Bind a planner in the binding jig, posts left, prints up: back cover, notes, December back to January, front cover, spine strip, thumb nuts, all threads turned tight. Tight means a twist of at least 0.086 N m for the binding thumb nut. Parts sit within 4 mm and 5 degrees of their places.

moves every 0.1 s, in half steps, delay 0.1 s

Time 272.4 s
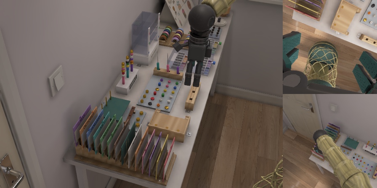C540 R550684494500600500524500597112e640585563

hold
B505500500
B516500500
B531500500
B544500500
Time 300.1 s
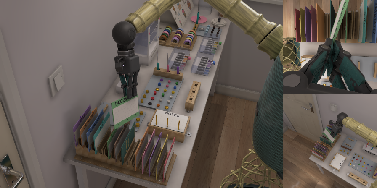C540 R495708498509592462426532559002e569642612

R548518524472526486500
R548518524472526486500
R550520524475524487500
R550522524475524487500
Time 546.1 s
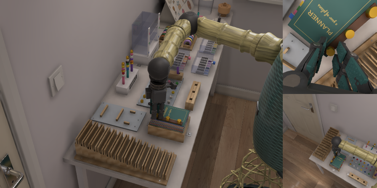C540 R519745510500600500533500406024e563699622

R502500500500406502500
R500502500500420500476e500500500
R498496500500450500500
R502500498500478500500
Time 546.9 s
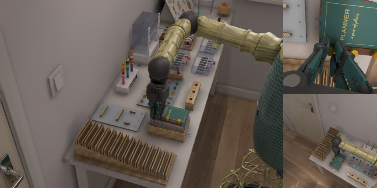C540 R519745510500600500584500446013e563698622

R500502500500576500500e500502500
R500502500500594500500e500508498
R500502500500602500500e500506500
R500504500500604500500e500498500
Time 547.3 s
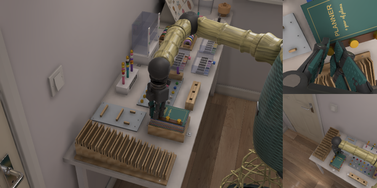C540 R519745510499600500540500408013e563699622

R500502500500604498500e500504498
R500502500500602498500e500504500
R500504500500604498500e500504498
R500504500500602500500e500500500
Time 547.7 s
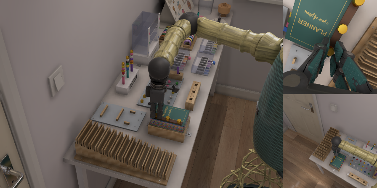C540 R519745510499600500465500406013e563699622

R500504500500604500500e500504498
R500504500500604498500e500508498
R500504500500602498500e500504500
R500504500500602500500e500500500
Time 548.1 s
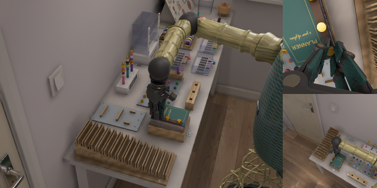C540 R519745510499600500410499457013e563699622

R500504500500604500500e500504498
R500504500500604498500
R500504500500602498500e500504498
R500504500500602500500e500510498
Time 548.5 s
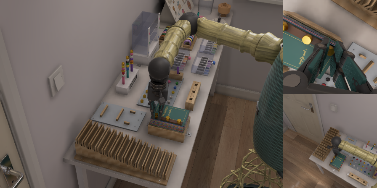C540 R519745510499600500405499532013e563699622

R500504500500604498500
R500504500500604498500e500502500
R500504500500604500500e500508498
R500504500500604498500e500506500
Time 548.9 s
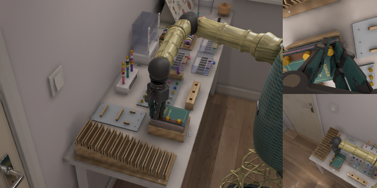C540 R519745510499600500454500589013e563700622

R500504500500604498500e500502500
R500504500500602500500e500506498
R500504500500602500500e500506498
R500504500500604498500e500504500
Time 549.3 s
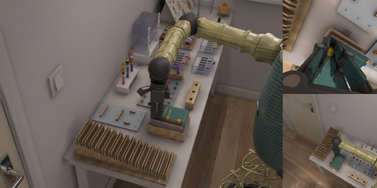C540 R519745510499600500529500596013e563700622

R500504500500604498500e500500500
R500504500500604500500e500502500
R500504500500602500500e503506503
R500504500500600500500e503506503
